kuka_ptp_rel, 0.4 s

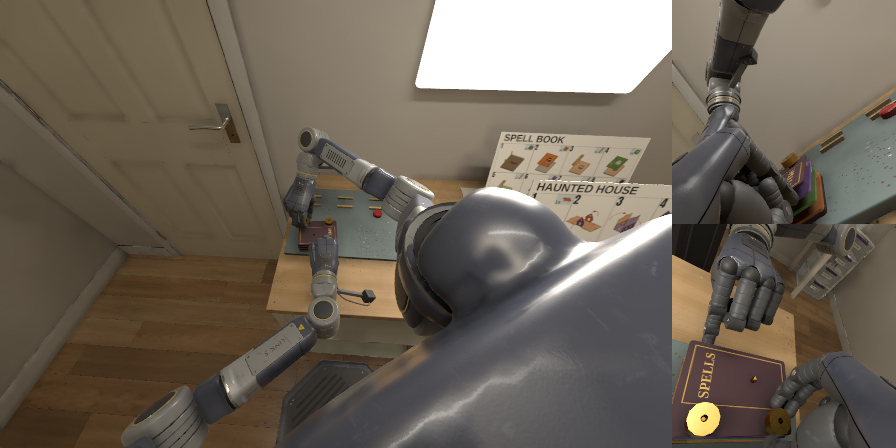R joints 45 64 -66 55 91 -105 -105, 493 -280 70, 0 0 -100, -41 91 0, 24, tips 15 27 124, 24 66 126, 6 65 125, -10 40 66, -22 39 60. L joints -20 33 -79 76 -50 -53 89, 375 -281 52, 52 -44 -73, -56 47 -68, 0, tips 21 -44 80, 18 -47 124, 6 -43 74, -10 -40 66, -22 -39 60. Torso joints 573. Base. Head -41 52. Camera 90 -52 627, 46 -41 -79, -66 -75 0

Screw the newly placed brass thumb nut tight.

R: PTP_REL {A1 6.07, A2 -4.00, A3 1.41, A4 8.22, A5 -1.94, A6 6.54, A7 14.40}
R: GRIP(15.6)
R: SET_thumb({thumb_x 0.2, thumb_y 5.6, thumb_z -1.9})
R: SET_index({index_x -0.7, index_y -4.0, index_z -1.1})
R: SET_middle({middle_x 0.0, middle_y -2.4, middle_z -1.1})
R: SET_ring({ring_x 0.0, ring_y -0.7, ring_z -1.2})
R: SET_little({little_x -0.2, little_y 0.0, little_z -1.6})
L: PTP_REL {A1 -0.10, A2 0.04, A3 0.04, A4 0.05, A5 0.07, A6 -0.10, A7 -0.10}
L: GRIP(0.2)
